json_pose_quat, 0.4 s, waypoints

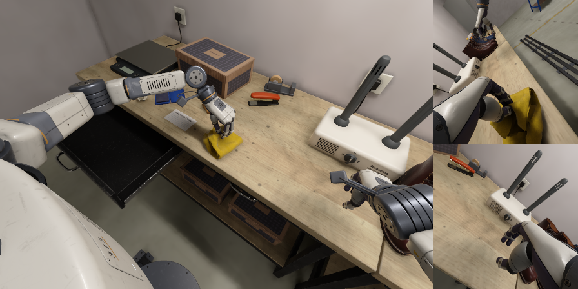R 566 -334 1032, 9 1 -100, 99 7 9, 34, tips 15 22 125, 24 71 125, 6 71 125, -10 40 66, -21 39 60. L 587 88 964, 1 -10 -99, -7 99 -10, 0, tips 14 -37 125, 24 -51 125, 7 -51 126, -10 -43 56, -22 -42 51. Base. Camera 166 -186 1510, 52 37 -77, 61 -79 3
{"right": {"position": [0.566, -0.334, 1.032], "rotation": [0.029, 0.680, 0.732, 0.036], "gripper": 0.034, "thumb": [0.015, 0.022, 0.125], "index": [0.024, 0.071, 0.125], "middle": [0.006, 0.071, 0.125], "ring": [-0.010, 0.040, 0.066], "little": [-0.021, 0.039, 0.060]}, "left": {"position": [0.587, 0.088, 0.964], "rotation": [0.003, -0.035, 0.998, -0.052], "gripper": 0.000, "thumb": [0.014, -0.037, 0.125], "index": [0.024, -0.051, 0.125], "middle": [0.007, -0.051, 0.126], "ring": [-0.010, -0.043, 0.056], "little": [-0.022, -0.042, 0.051]}, "base": [0.000, 0.000, 0.000]}

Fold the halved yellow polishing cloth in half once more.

{"right": {"gripper": 0.033, "thumb": [0.015, 0.023, 0.125], "ring": [-0.010, 0.040, 0.065]}, "left": {"position": [0.588, 0.091, 0.964], "rotation": [0.000, -0.030, 0.999, -0.030], "thumb": [0.016, -0.051, 0.121], "index": [0.022, -0.046, 0.123], "middle": [0.005, -0.043, 0.123], "ring": [-0.010, -0.043, 0.055], "little": [-0.021, -0.041, 0.051]}}
